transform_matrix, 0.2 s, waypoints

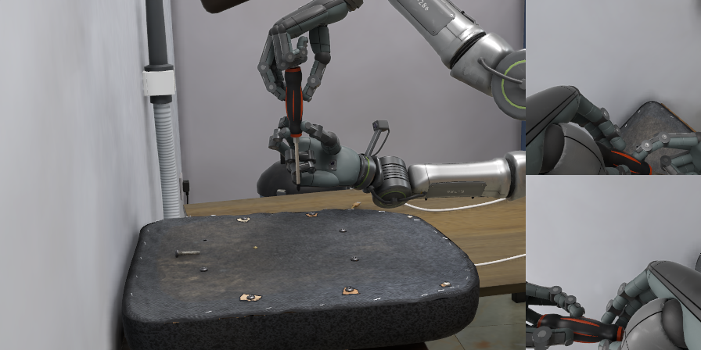R 850 33 410, 17 81 56, 98 -17 -5, 15, tips 17 39 147, 27 72 149, 6 72 149, -12 51 66, -26 50 61. L 850 36 472, 8 17 -98, -99 -7 -9, 19, tips 19 -38 148, 28 -72 149, 8 -78 149, -12 -50 69, -26 -48 62. Camera 677 1450 672, 16 -96 -23, -99 -15 -4
right matrix: -0.056 0.983 0.174 0.850 -0.565 -0.175 0.807 0.033 0.823 -0.053 0.565 0.410; gripper: 0.015; thumb: 0.017 0.039 0.147; index: 0.027 0.072 0.149; middle: 0.006 0.072 0.149; ring: -0.012 0.051 0.066; little: -0.026 0.050 0.061
left matrix: 0.085 -0.993 0.077 0.850 -0.983 -0.071 0.170 0.036 -0.163 -0.090 -0.982 0.472; gripper: 0.019; thumb: 0.019 -0.038 0.148; index: 0.028 -0.072 0.149; middle: 0.008 -0.078 0.149; ring: -0.012 -0.050 0.069; little: -0.026 -0.048 0.062

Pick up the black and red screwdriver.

right matrix: -0.055 0.983 0.175 0.850 -0.565 -0.175 0.807 0.034 0.823 -0.055 0.565 0.405; gripper: 0.000; thumb: 0.024 0.061 0.140; index: 0.026 0.062 0.145; middle: 0.006 0.062 0.145; ring: -0.012 0.051 0.067
left matrix: 0.084 -0.994 0.072 0.850 -0.983 -0.071 0.171 0.038 -0.164 -0.085 -0.983 0.468; gripper: 0.021; thumb: 0.019 -0.037 0.148; index: 0.028 -0.073 0.149; middle: 0.008 -0.079 0.149; ring: -0.011 -0.049 0.069; little: -0.025 -0.048 0.063
